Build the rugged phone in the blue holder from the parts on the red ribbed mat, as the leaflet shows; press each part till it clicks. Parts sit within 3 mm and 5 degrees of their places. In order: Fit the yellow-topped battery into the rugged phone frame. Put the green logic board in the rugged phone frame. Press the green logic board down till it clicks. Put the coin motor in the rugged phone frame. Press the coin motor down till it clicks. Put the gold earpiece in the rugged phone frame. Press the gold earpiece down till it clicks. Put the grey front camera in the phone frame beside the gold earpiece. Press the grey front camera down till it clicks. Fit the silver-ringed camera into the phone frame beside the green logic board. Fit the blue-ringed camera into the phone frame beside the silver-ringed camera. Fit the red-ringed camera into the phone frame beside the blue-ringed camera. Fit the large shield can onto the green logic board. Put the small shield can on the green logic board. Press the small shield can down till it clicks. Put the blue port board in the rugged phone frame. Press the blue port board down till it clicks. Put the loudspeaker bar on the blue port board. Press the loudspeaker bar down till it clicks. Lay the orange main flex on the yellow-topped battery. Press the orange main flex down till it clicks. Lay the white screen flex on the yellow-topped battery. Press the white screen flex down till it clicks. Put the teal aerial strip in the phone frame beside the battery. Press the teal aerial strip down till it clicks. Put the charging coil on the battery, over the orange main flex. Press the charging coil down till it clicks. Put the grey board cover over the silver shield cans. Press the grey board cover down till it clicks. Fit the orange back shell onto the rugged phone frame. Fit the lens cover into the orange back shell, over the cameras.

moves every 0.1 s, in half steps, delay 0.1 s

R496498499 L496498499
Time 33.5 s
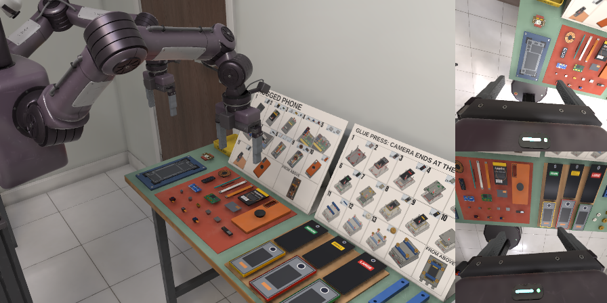C528 R499642510500600500570500429110e446555457 L436652611500600500570500429110e362569617

B500498499
B502492498
B504483496
L502500497 B505475493
B506468491
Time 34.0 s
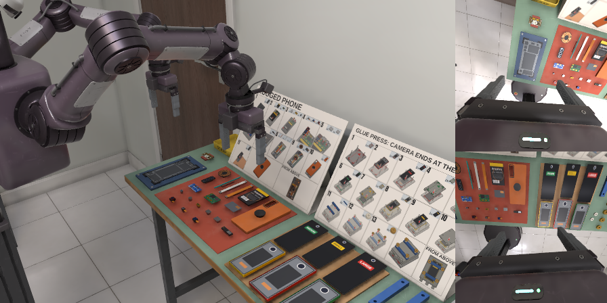C528 R503642506500600500570500428110e449555455 L440652608500600500569500428110e365569615

B508461489
B509456488
B510451487
B511448486
R498498499 B511446485
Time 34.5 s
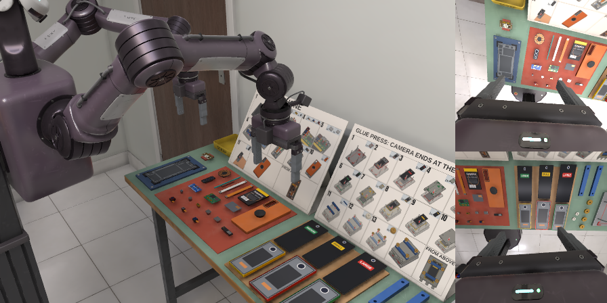C528 R523642485500600500566500425110e465555437 L465652589500600500566500425110e389569601

B511444484
B511444485
B511445485
B510448486
B509452487
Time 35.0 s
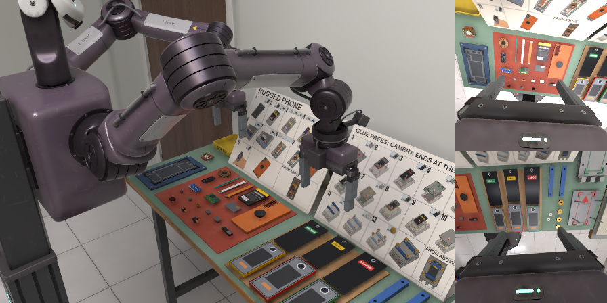C528 R545642459500600500562500422110e486555412 L492652566500600500562500422110e419569580

B509457488
B508462490
B507469491
B505476493
B503484495
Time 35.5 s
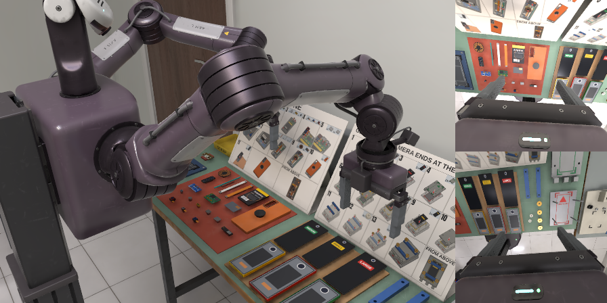C528 R562642435500600500558500419110e500555393 L515652545500600500558500419110e441569564

B502492498
hold
hold
hold
hold
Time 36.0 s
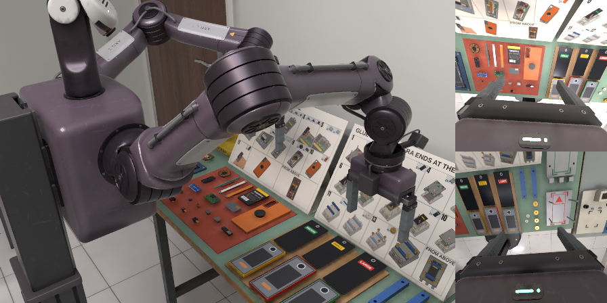C528 R564642433500600500558500418110e503555390 L517652543500600500558500418110e445569561

hold
hold
hold
hold
hold
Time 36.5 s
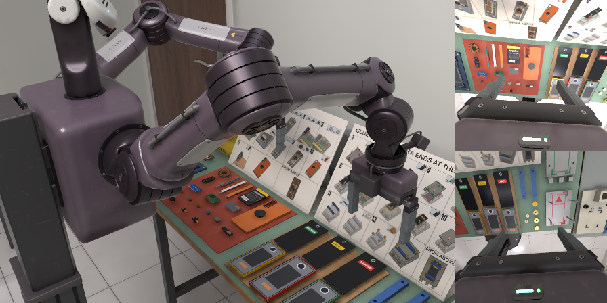C528 R564642432500600500558500418110e503555389 L518652542500600500558500418110e446569560

R497490501e506494506 L497492501e506496494
R498480499e506482506 L498480499e506484494
R497468498e506468506 L497466498e505470496
R496456499e504460505 L496456499e505462496
R494446501e503456507 L494448501e503458495
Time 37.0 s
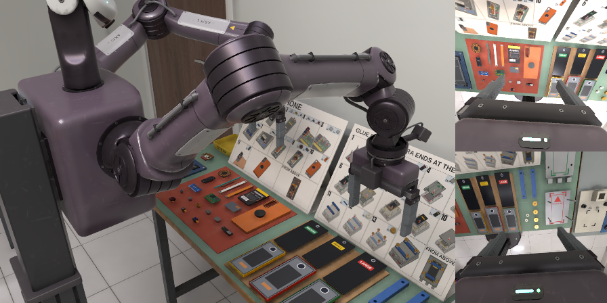C528 R564637432500600500558500418110e503551390 L518646542500600500558500418110e445565560

R497450501e503456509 L496450502e503460495
R497456501e505460508 L497456501e506462494
R497460501e506462506 L497460501e506464494
R497462501e507462504 L497464501e505464496
R496458499e506460506 L496460499e505462496
